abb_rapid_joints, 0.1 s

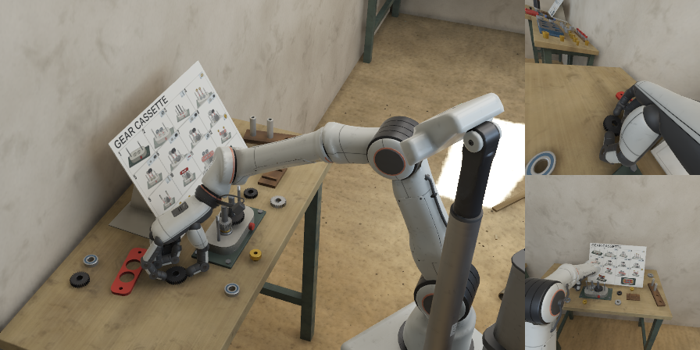R joints -29 18 102 41 58 -90, 481 433 2, -21 19 -96, 29 95 13, 26, tips 24 34 154, 23 99 157, 9 62 99, -14 58 88, -30 56 80. Torso joints 325. Base. Camera -624 947 1246, 65 -44 -62, -57 -82 -1
MoveAbsJ [-28.8,17.8,101.9,40.7,58.1,-90.0], vmax, fine, tool0;
g_MoveTo 25.9;
Set_thumb [23.7,33.6,154.2];
Set_index [23.5,99.4,156.7];
Set_middle [9.2,62.3,99.2];
Set_ring [-13.7,57.8,88.5];
Set_little [-29.9,56.5,79.8];
Set_torso [324.9];
Set_base [0.0,0.0,0.0];

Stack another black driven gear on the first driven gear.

MoveAbsJ [-28.7,17.5,101.7,40.4,58.6,-89.8], vmax, fine, tool0;
g_MoveTo 10.9;
Set_thumb [23.9,39.2,153.2];
Set_index [24.5,91.9,154.6];
Set_middle [9.2,62.3,98.2];
Set_ring [-14.3,58.3,86.7];
Set_little [-29.7,56.5,78.9];
